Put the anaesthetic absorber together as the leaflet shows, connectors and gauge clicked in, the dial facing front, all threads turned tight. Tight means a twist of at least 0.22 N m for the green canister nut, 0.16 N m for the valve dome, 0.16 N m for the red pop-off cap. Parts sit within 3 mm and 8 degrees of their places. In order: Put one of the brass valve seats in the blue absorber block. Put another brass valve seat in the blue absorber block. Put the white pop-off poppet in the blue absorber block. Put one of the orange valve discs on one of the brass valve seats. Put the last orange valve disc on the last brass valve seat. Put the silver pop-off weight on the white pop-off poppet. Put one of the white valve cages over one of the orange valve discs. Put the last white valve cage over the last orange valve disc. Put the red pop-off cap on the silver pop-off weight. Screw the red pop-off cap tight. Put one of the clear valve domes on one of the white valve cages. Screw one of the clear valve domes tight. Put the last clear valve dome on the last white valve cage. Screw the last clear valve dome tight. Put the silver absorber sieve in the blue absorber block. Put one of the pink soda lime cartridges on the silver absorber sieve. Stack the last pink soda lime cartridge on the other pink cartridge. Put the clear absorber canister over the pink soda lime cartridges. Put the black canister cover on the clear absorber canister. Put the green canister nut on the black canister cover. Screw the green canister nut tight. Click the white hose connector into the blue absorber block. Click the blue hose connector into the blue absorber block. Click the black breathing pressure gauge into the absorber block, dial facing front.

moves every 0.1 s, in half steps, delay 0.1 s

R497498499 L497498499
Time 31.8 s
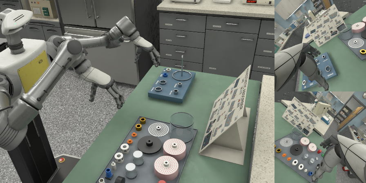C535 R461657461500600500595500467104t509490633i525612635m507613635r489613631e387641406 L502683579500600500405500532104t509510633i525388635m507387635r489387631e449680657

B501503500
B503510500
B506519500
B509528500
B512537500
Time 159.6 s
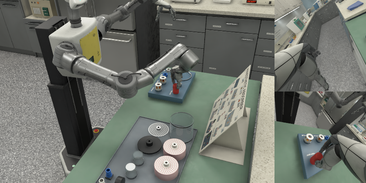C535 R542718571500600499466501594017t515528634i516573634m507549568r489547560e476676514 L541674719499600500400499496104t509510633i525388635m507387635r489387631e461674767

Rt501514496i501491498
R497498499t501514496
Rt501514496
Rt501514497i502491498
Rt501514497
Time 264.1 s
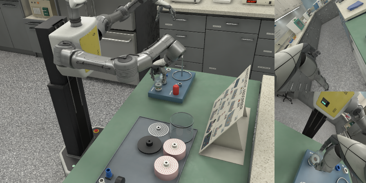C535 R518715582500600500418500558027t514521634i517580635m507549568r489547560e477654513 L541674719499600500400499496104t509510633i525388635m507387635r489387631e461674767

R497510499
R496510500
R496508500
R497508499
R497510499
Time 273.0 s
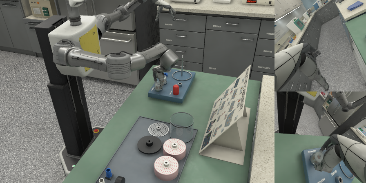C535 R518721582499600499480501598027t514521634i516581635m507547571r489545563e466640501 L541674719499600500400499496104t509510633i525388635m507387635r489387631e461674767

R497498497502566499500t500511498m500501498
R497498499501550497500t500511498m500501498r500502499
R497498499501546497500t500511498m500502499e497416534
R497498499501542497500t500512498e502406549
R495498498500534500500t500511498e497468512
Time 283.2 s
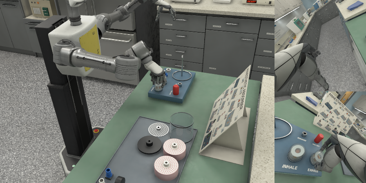C535 R518721582500600500575500434027t514521634i516580636m507548568r489547560e478653514 L541674719499600500400499496104t509510633i525388635m507387635r489387631e461674767

R497498499500496500500i500501500
R497498499500496500500t500499500
R497498499500476500500t500499500i500501500
R497498497500438500500e468486451
R496498495500410500500t500498500i500502500
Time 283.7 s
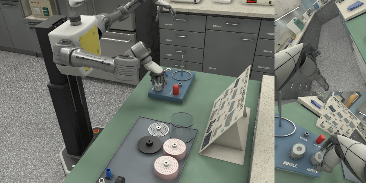C535 R518721582500600500588500453031t513519634i516582636m507548568r489547560e475651509 L541674719499600499400499496104t509510633i525388635m507387635r489387631e461674767

R496498495502402499500e440484426
R497498497502402499500i500501500
R497498497502402499500m500499505r500498505
R497498497504402500500m500499506r500497507e451466458
R497500497504402500500m500500508r500497507
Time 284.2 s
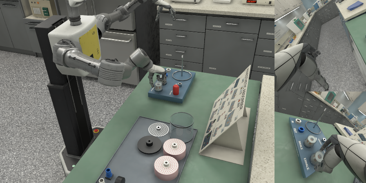C535 R518722582499600498590501543032t513517634i516584636m507547572r489545564e460645494 L541674719499600500400499496104t509510633i525388635m507387635r489387631e461674767

R498496496504418500500m500500507r500499506
R499496498504448498500m500500506
R499496498502466499500e508446523
R498498496503472501500r500500501
R497496499503472501500
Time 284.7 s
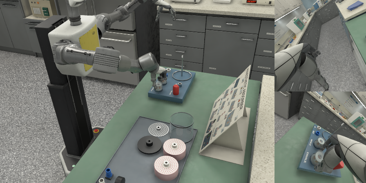C535 R518722582500600500558500582032t513517634i516584636m507547580r489544570e460629497 L541674719499600500400499496104t509510633i525388635m507387635r489387631e461674767

R497498499500472500500r500500501
R499498498498474501500e523434558
R501498497497470499500e515486524
R497498499499462498500
R493498499501458502500
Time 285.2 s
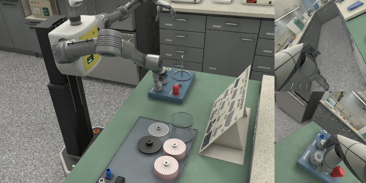C535 R519721582501600500531500595032t513517634i516584636m507547580r489544571e463623503 L541674719499600499400499496104t509510633i525388635m507387635r489387631e461674767

R494498496501456502500e507578475
R495498498498452501500
R496498502498432501500
R498500501498412501500e545576533
R499500498501404502500
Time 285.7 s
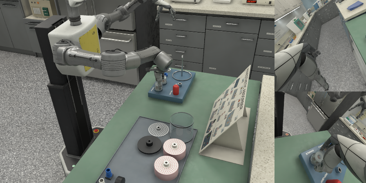C535 R518721582501600500473500596032t513517634i516584636m507547580r489544571e468642502 L541674719500600500400500496104t509510633i525388635m507387635r489387631e461674767

R497500499499402503500e558542571
R497500497498402501500
R497498499498412501500e547520574
R495500498496446502500
R497500497
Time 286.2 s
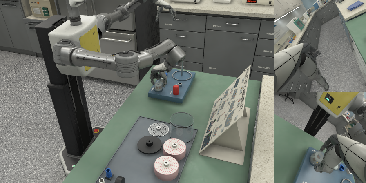C535 R518721582500600501413499550032t513517634i516584636m507547580r489544571e479650517 L541674719499600500400499496104t509510633i525388635m507387635r489387631e461674767

hold
hold
Rt500502500i500497500
Rt501504500i500494500
hold
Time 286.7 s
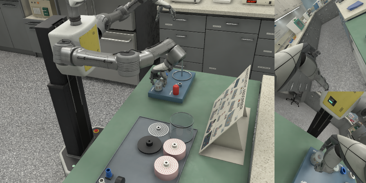C535 R518721582499600500413500549030t513519634i516582636m507547580r489544571e480650518 L541674719499600500400499496104t509510633i525388635m507387635r489387631e461674767

Rt501504500i500499500
Rt500502500i501496499
Rt500506499i501491498m500500498r500500498
Rt500510498i501486497m500500496r500500497
Rt500511498i501487498r500500497
R497498499500508500500t500511498m500500497r500500497
R499498498500544500500t500510498m500500497r500500497
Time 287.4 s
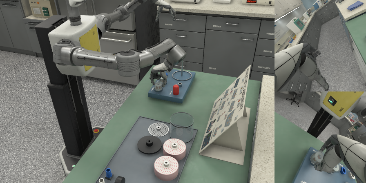C535 R518721582499600499414500551027t514521634i516580635m507548576r489544568e480650517 L541674719499600500400499496104t509510633i525388635m507387635r489387631e461674767

R498498496500582500500t500510499m500500497r500500497e464488441
R497496497502596499500t500510499m500500497r500500497
R497498497501598497500t500510499i501487498m500500497r500501497e448462435
R498498496501600497500t500510499m500500497r500501497
R497498497502594499500t500510498m500500497r500501497e456436462
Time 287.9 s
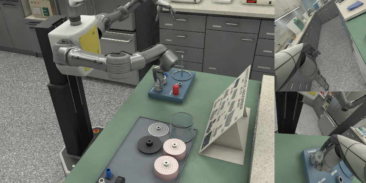C535 R518722582500600498482501598027t514521634i516580636m507548571r489545563e468641502 L541674719499600500400499496104t509510633i525388635m507387635r489387631e461674767

R497498497504574498500t500510498m500501497
R497498499502554499500t500510498r500501498
R497498499502546499500t500510499e495426524
R499498498501544497500t500511499r500501499
R497498497499538498500t500511498e502430540
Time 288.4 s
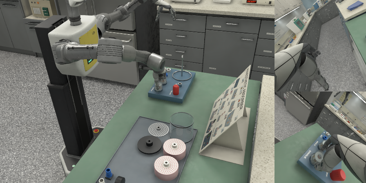C535 R518722582499600500536500593028t514520634i517579636m507549568r489546560e464619505 L541674719499600500400499496104t509510633i525388635m507387635r489387631e461674767

R495498498500530500500t500511498
R495498498502526499500t500511498i501488498
R496498495502526499500t500512498i501489498
R497498497501526497500t500512498
R496498500499526498500t500510498
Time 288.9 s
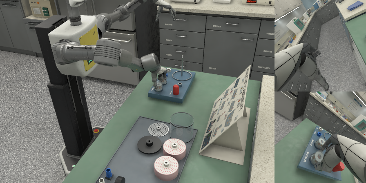C535 R518722582499600500559500581027t514521634i516580636m507549568r489546560e460629497 L541674719499600500400499496104t509510633i525388635m507387635r489387631e461674767

R497498499500526500500t500510498
R497498499500532500500t500510498
R497498497499556498500t500511498
R497498497499584498500t500511499e512570497
R497498499499596498500t500510499i502487498
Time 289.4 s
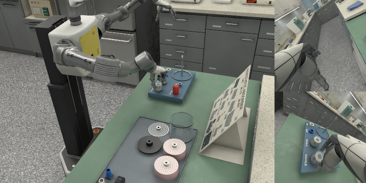C535 R518722582499600500589501545027t514521634i516580636m507549568r489546560e459644493 L541674719499600500400499496104t509510633i525388635m507387635r489387631e461674767

R497498499499600498500t500510499e548540540
R497498499500600500500t500510498
R498498501498598501500t500510498e565514575
R497500499496598502500t500511498e566496589
R496498500496592500500t500511498i500488498
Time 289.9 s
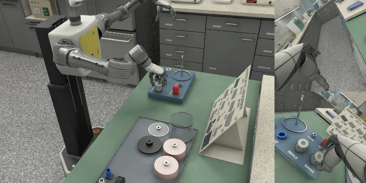C535 R518722582500600502589501455028t514520634i517579636m507549568r489546560e474650508 L541674719499600500400499496104t509510633i525388635m507387635r489387631e461674767

R496498500496556500500t500512498e534504555
R496498500496520502500t501511498
Rt500511498
Rt501511498
Rt500508499i501491499
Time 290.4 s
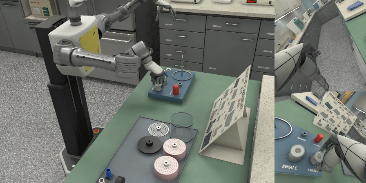C535 R518722582500600500575500434028t514521634i516579636m507549568r489546560e478651515 L541674719499600500400499496104t509510633i525388635m507387635r489387631e461674767

R497498499500498500500t500503500i500497500
R497498499500496500500t500499500i500501500
hold
R497498499500490500500t500499500
R497498499500456500500t500499500i500501500
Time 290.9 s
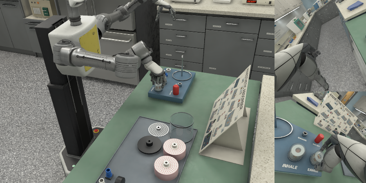C535 R518721582500600500578500437030t513519634i516582636m507549568r489546560e478651514 L541674719499600500400499496104t509510633i525388635m507387635r489387631e461674767

R497498497500422500500t499497500i500503500e459486439
R497498497502406499500
R497498497502402499500t500498500i500503500m500499503r500499503e439484424
R497498497502402499500t500501500i500501500m500499507r500499506
R497498497502402499500i500500499m500498508r500499506
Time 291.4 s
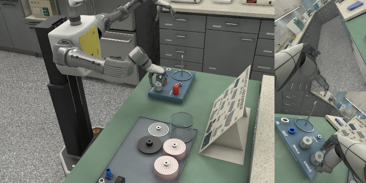C535 R518722582499600499599501516034t513516634i516585636m507548571r489545563e464646497 L541674719499600500400499496104t509510633i525388635m507387635r489387631e461674767

R497498497504402500500m500499508r500499506e457456466
R497498497504406500500i500499500r500499505
R499496498504432498500m499501503r500499504
R502494499504456498500
R499496498503468501500m500500501
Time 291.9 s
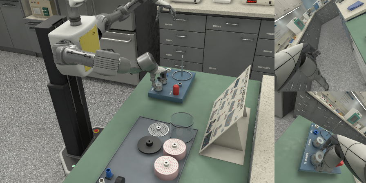C535 R518722582500600500563500577032t513518634i516584636m506547579r489544570e459632496 L541674719499600500400499496104t509510633i525388635m507387635r489387631e461674767

R497498499501470502500m500500501r500500501e520430546
R496498500501470502500e525410570
R493502505501470502500
R501500502501468497500e547364680
R507492497498460496500e536416646
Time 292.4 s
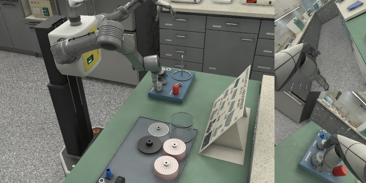C535 R519722583501600502538498592033t513517634i516584636m507547580r489544571e467605521 L541674719499600500400499496104t509510633i525388635m507387635r489387631e461674767

R494494496498448501500e524488561
R491500493499442503500e523526512
R492502492499430503500t500503500e530538515
R495502498499414503500e541550524
R495502504501404502500e543568514
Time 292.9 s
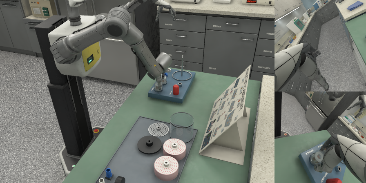C535 R518721582501600500477500597032t513518634i516584636m507547580r489544571e474608531 L541674718500600500400500496104t509510633i525388635m507387635r489387631e461674767

R496502502501402502500e542582506
R498502496499404503500e540588507
R498502496498408501500e538588512
R498502496498440501500
hold
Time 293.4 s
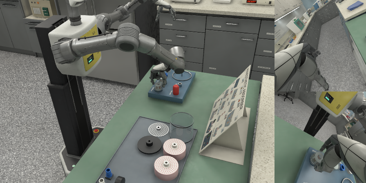C535 R518721582500600500413500550032t513518634i516584636m507547580r489544571e482626532 L541674719499600500400499496104t509510633i525388635m507387635r489387631e461674767

hold
R498500501500500500500
hold
R497500499t500501500i500498500
Rt501504500i501494500
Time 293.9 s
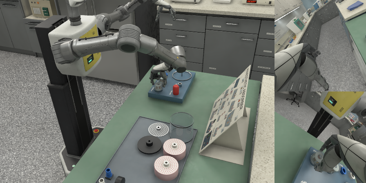C535 R518722582500600500413500549031t513518634i516583636m507547580r489544571e483627533 L541674719499600500400499496104t509510633i525388635m507387635r489387631e461674767

hold
Rt500500499i500499500
Rt500504499i500495499
Rt501509498i501491498m500500497r500500497
R497498499500504500500t501512499i501487498
R497498499500538500500t501512499m500500496r500500497
R497498499500576500500t501512498m500500497r500500497
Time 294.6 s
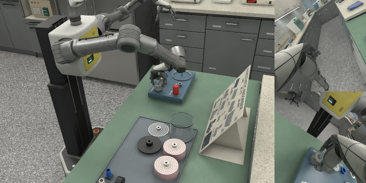C535 R518722582500600499419500559028t514520634i517580636m507547577r489544568e481626530 L541674719499600499400499496104t509510633i525388635m507387635r489387631e461674767

R497498497502594499500t501512498m500500497r500500497
R497498499502598499500t501512498m500500497r500500497
R497498499502598499500t501511498m500500497r500500497
R497498499502600499500t501511498i501488498m500500497r500501497
R497498499502600499500t501511498m500500497r500501497
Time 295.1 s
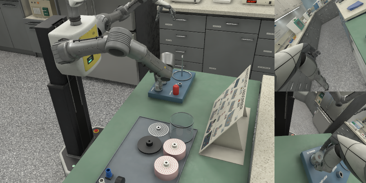C535 R518722582499600500497500600028t514520634i516580636m507547572r489544564e470621512 L541674719499600500400499496104t509510633i525388635m507387635r489387631e461674767

R497498499499598498500t501512498m500500497r500501497
R497498499499598498500t501512498i501489498m500501497r500501498
R497498499501600497500t501512498
R497498499501598497500t501512498r500501499
R497498499499598498500t501512498m500501499
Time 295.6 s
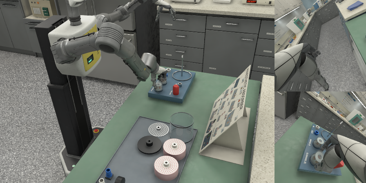C535 R518722582499600501579500562028t514520634i516580635m507548568r489546561e464613510 L541674719499600500400499496104t509510633i525388635m507387635r489387631e461674767

R496498500499598498500t501512498e525496537
R496498500497598499500t501512498
R496498500498598501500t501512498
R496498500498598501500t500512498e545488594
R496498500496598500500t501512498
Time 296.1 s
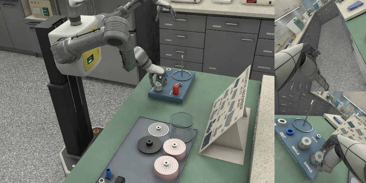C535 R518722582500600502597501474028t514520634i516580635m507549568r489546560e473611525 L541674719499600500400499496104t509510633i525388635m507387635r489387631e461674767

R496498500496594500500t500512498
R496498500496562500500t500512498e523496569
R496498500498524501500t500511498
R496498500t500511499
Rt500511499
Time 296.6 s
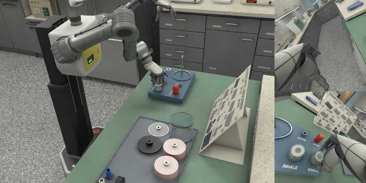C535 R518722582500600501575500433028t514521634i516580635m507549568r489546560e477610537 L541674719499600500400499496104t509510633i525388635m507387635r489387631e461674767

Rt500509499i501490499
R496498500498498501500t500503499i500496499
R497498499500496500500t500499500i500500499
R497500499500496500500i500500499
R497498499500492500500t500499500i501500500
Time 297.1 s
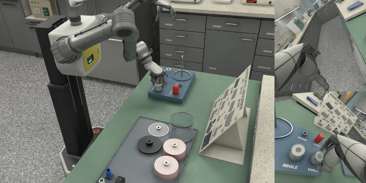C535 R518722582500600500576500435030t513519634i516582635m507549568r489546560e477610538 L541674719499600500400499496104t509510633i525388635m507387635r489387631e461674767

R497498499500460500500t500499500i500500501
R497498499502424499500t500498500i500501501e477506431
R497498497502408499500t500499500i500501500
R497498497502402499500m500499503r500499503e461516410
R497498497502402499500m500499506r500499505
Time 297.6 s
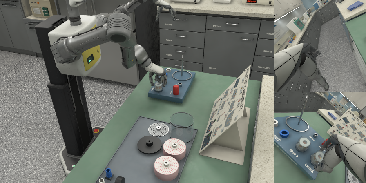C535 R518722582500600499600500496032t513518634i516584635m507549568r489546561e471612521 L541674719499600500400499496104t509510633i525388635m507387635r489387631e461674767

R497498497504402498500m500498508r500498507e460518426
R499498498504402500500m500499508r500499506
R498498496503402501500r500499505
R498496496502402499500m500500504r500499504
R498498496504402500500
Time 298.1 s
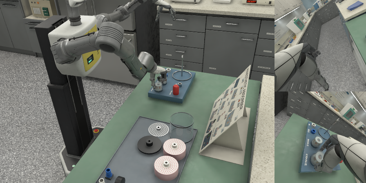C535 R518722582500600499563501577031t513518634i516584635m507547578r489544570e464614509 L541674719500600500400500496104t509510633i525388635m507387635r489387631e461674767

R498498496503404501500
R498498496503404501500
R499496498501402502500
R499498498501402502500e549536549
R498498501501402502500e548548547
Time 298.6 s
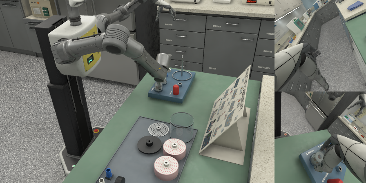C535 R518722582501600500476500597031t513518634i516584635m507547580r489543571e472620516 L541674719500600500400499496104t509510633i525388635m507387635r489387631e461674767

R499498498499402503500
R498500496498404501500
R498498501498408501500
R498498501499440503500
R498498501498478501500
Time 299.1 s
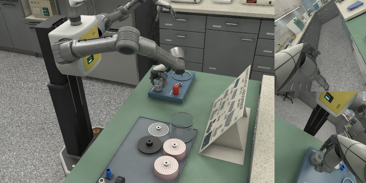C535 R518722582500600501414500550031t513518634i516584635m507547580r489543571e482628531 L541674719499600500400499496104t509510633i525388635m507387635r489387631e461674767

R497498497498496501500
hold
hold
hold
hold
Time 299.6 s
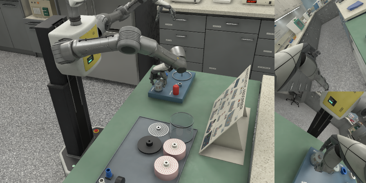C535 R518722582499600500413500549031t513518634i516584635m507547580r489543571e483628532 L541674719499600500400499496104t509510633i525388635m507387635r489387631e461674767

R498498501
R498498501
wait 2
Rt501503500i500497500
Rt501504500i500495500
Rt501504500
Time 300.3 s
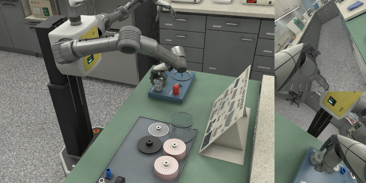C535 R518722582499600500413500549029t513520634i516582635m507547580r489543571e483628532 L541674719499600500400499496104t509510633i525388635m507387635r489387631e461674767

Rt500499500i500499500
Rt500507499i500493499
Rt501516497i502484497m500500497r500500497
Rt502524495i503477495
Rt502522495m500500496r500500497
R497498499500520500500t502524495i502477495m500500497r500500497
R497498499499560498500t502523494i502477494m500500497r500500497
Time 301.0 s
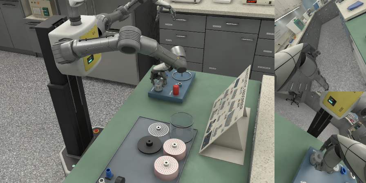C535 R518722582499600499416500554026t514521634i517579635m507547575r489543567e482628531 L541674719499600500400499496104t509510633i525388635m507387635r489387631e461674767

R497500497499590498500t502524494m500500497r500500497
R497500497502602499500t502524494i502478494m500500497r500501497e456478427
R497498497502604499500t502524494m500500497r500501497
R496498500502604499500t502524495m500500497r500501497
R496498500501604497500t502524495m500500497r500501498
